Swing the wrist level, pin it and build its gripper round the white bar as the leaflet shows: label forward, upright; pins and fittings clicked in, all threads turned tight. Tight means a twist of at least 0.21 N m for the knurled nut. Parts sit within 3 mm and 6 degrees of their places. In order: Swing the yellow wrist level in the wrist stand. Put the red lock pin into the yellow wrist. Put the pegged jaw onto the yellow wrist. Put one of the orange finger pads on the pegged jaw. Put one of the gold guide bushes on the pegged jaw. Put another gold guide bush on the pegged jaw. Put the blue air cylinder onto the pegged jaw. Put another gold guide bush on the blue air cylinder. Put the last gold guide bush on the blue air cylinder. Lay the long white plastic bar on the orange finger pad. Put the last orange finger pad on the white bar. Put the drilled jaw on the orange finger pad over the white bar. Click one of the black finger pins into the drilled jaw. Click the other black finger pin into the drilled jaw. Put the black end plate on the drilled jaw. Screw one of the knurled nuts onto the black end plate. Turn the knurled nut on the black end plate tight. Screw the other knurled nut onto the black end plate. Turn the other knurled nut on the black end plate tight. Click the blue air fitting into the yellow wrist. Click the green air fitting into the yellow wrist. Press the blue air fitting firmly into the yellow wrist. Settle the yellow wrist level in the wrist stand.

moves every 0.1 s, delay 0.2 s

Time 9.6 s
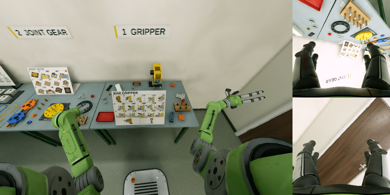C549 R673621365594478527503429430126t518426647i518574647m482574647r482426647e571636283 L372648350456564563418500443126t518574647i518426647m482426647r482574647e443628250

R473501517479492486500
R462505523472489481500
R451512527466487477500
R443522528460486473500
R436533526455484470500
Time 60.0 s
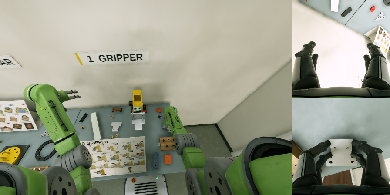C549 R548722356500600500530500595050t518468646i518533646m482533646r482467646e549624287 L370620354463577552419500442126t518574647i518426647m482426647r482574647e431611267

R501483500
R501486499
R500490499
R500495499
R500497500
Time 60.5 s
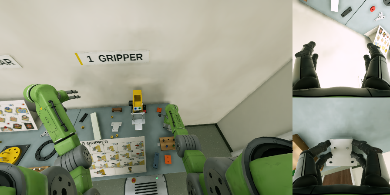C549 R548715356500600500531500595050t518468646i518533646m482533646r482467646e549622284 L370620354463577552419500442126t518574647i518426647m482426647r482574647e431611267

hold
hold
R497492500500497500500
R493483501500493500500
R487471503500489500500
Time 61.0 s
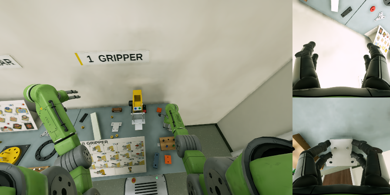C549 R548714356500600500531500595050t518468646i518533646m482533646r482467646e548622284 L370620354463577552419500442126t518574647i518426647m482426647r482574647e431611267

R481461505499485501500
R478453507499482501500
R476451506499480501500
R476451506500480501500
R476450506500480501500
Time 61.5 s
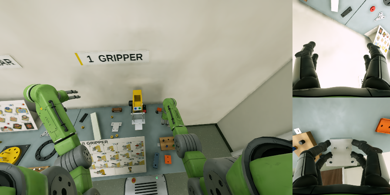C549 R540698359499600500509500600050t518468646i518533646m482533646r482467646e546617284 L370620354463577552419500442126t518574647i518426647m482426647r482574647e431611267

R476450506499480501500
R476450507499480501500
R476450507499480501500
R477450507499480501500
R478452506499481501500e490479515
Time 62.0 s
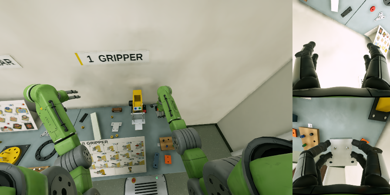C549 R527672362498600499473500596050t518468646i518533646m482533646r482467646e542607286 L370620354463577552419500442126t518574647i518426647m482426647r482574647e431611267

R479455505499482501500e490483515
R484466504500487500500e491487513
R490477503500491500500
R496489500
hold
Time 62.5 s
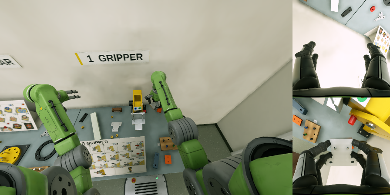C549 R516649365497600498444500583050t518468646i518533646m482533646r482467646e537597292 L370620354463577552419500442126t518574647i518426647m482426647r482574647e432611266

hold
hold
B496500500
B486500500
B471501500
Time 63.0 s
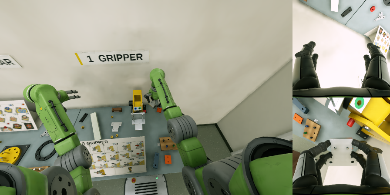C549 R515647366497600497441500580050t518468646i518533646m482533646r482467646e537596293 L370620354463577552419500442126t518574647i518426647m482426647r482574647e431611266

R501496494 B457502500
B447502499
R501495492 B441502499
B440502500
B443502500
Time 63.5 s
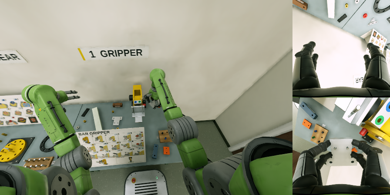C549 R515646364497600497441500580050t518468646i518533646m482533646r482467646e537595294 L370620352463577552419500442126t518574647i518426647m482426647r482574647e432611267

B451501499
B463501499
B477501500
hold
hold
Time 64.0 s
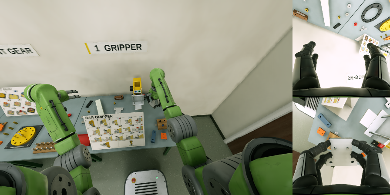C549 R515646367497600498441500580050t518468646i518533646m482533646r482467646e536596298 L370620355463576553418500442126t518574647i518426647m482426647r482574647e431611270

hold
hold
hold
hold
hold
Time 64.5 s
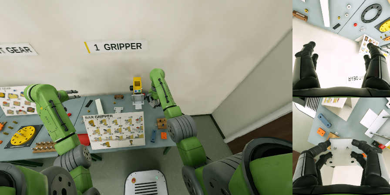C549 R515647366497600497441501580050t518468646i518533646m482533646r482467646e537595292 L370621354463577552418500442126t518574647i518426647m482426647r482574647e432611265

hold
hold
hold
R498499499500498500500
R496497497501495500500
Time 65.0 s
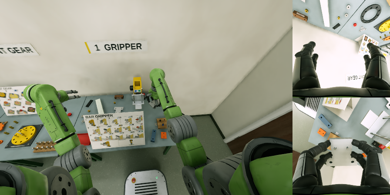C549 R515647366497600497441500580050t518468646i518533646m482533646r482467646e537595294 L370620354463577552419500442126t518574647i518426647m482426647r482574647e431611267

R492494495501490500500
R487492495501486500500
R484492495501484499500
R483493496501483499500
R483493496501482500500
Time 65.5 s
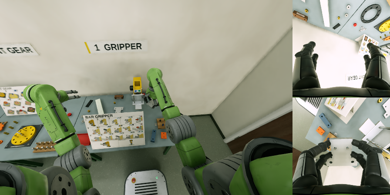C549 R510645365498600498428500570050t518468646i518533646m482533646r482467646e535595293 L370620354463577552419500442126t518574647i518426647m482426647r482574647e431611267

R483492495501482500500
R483492494501482500500
R483492494501483500500
R484492495501483500500
R484492495501482500500
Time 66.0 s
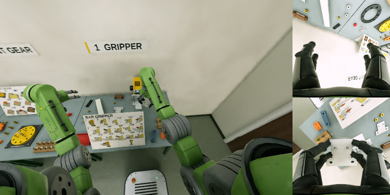C549 R501641363499600499410499543050t518468646i518533646m482533646r482467646e531594293 L370620354463577552419500442126t518574647i518426647m482426647r482574647e432611266

R483492496501482500500
R483493495502482500500
R484492495502483500500
R485493495501484500500
R487494496501486500500
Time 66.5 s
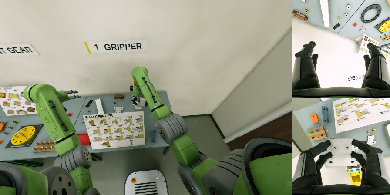C549 R491638361500600501401499511050t518468646i518533646m482533646r482467646e526594293 L370620354463577552419500442126t518574647i518426647m482426647r482574647e432611266

R491497496501490500500
R496501498501494500500
R499505498
hold
hold
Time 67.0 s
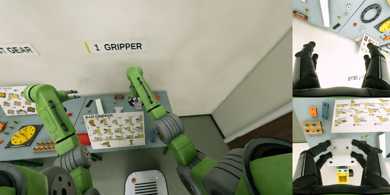C549 R486637360500600502400500492050t518468646i518533646m482533646r482467646e523594294 L370620354463577552419500442126t518574647i518426647m482426647r482574647e432611267

hold
hold
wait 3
R501499507
R500499515
R499499524e492496524 Le500499501
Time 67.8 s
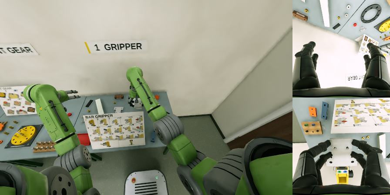C549 R486638360500600502400500492050t518468646i518533646m482533646r482467646e523595293 L370620354463577552419500442126t518574647i518426647m482426647r482574647e432611266

R498499530
R498498531
R499498526501500500500
R500501515
R501503505
